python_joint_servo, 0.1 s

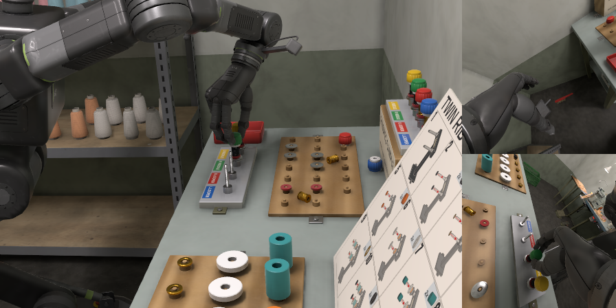R joints 124 22 -123 84 -57 109 11, 471 -199 80, -2 -3 -100, -76 -65 3, 20, tips 15 30 124, 24 65 125, 7 65 125, -10 42 56, -22 42 51. L joints 96 61 -54 123 73 -99 55, 468 253 196, 0 0 -100, -100 0 0, 96, tips 15 12 123, 21 -106 124, 4 -106 125, -13 -107 122, -28 -104 102. Torso joints 176. Base. Camera 363 -1309 508, 8 92 -39, 99 -12 -7
right.servo_j([2.167, 0.378, -2.152, 1.462, -0.991, 1.902, 0.187])
right.gripper.move(0.020)
right.move_thumb(0.015, 0.030, 0.124)
right.move_index(0.024, 0.065, 0.125)
right.move_middle(0.007, 0.065, 0.125)
right.move_ring(-0.010, 0.042, 0.056)
right.move_little(-0.022, 0.042, 0.051)
left.servo_j([1.676, 1.057, -0.951, 2.139, 1.279, -1.724, 0.955])
left.gripper.move(0.096)
left.move_thumb(0.015, 0.012, 0.123)
left.move_index(0.021, -0.106, 0.124)
left.move_middle(0.004, -0.106, 0.125)
left.move_ring(-0.013, -0.107, 0.122)
left.move_little(-0.028, -0.104, 0.102)
torso.move(0.176)
base.move(0.000, 0.000, 0.000)

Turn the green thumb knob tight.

right.servo_j([2.139, 0.435, -2.183, 1.335, -0.745, 1.840, 0.553])
right.gripper.move(0.005)
right.move_thumb(0.018, 0.048, 0.118)
right.move_index(0.022, 0.056, 0.123)
right.move_middle(0.006, 0.057, 0.122)
right.move_ring(-0.010, 0.043, 0.056)
right.move_little(-0.021, 0.042, 0.051)
left.servo_j([1.667, 1.060, -0.954, 2.141, 1.275, -1.717, 0.955])
torso.move(0.179)
